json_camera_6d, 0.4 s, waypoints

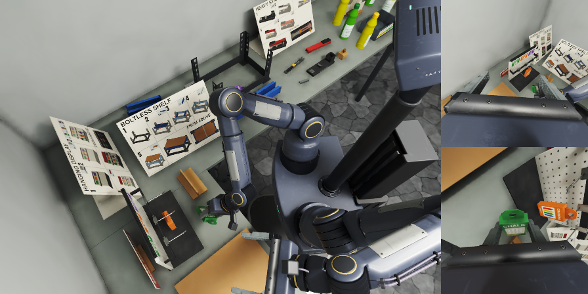R -44 271 1052, -55 50 67, -82 -18 -54, 55. L 52 268 618, -83 10 55, 22 -85 48, 110. Base. Camera 1149, -3 -50 -87
{"right": {"position": [-0.044, 0.271, 1.052], "rotation": [0.153, 0.848, -0.507, -0.820, -0.178, -0.545], "gripper": 0.055}, "left": {"position": [0.052, 0.268, 0.618], "rotation": [-0.518, -0.518, -0.681, 0.220, -0.850, 0.479], "gripper": 0.110}, "base": [0.000, 0.000, 0.000]}

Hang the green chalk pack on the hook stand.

{"right": {"position": [-0.056, 0.274, 1.035], "rotation": [-0.153, 0.622, -0.768, -0.802, -0.532, -0.272], "gripper": 0.051}, "left": {"position": [0.052, 0.268, 0.619], "rotation": [-0.517, -0.518, -0.681, 0.220, -0.849, 0.480], "gripper": 0.110}, "base": [0.000, 0.000, 0.000]}
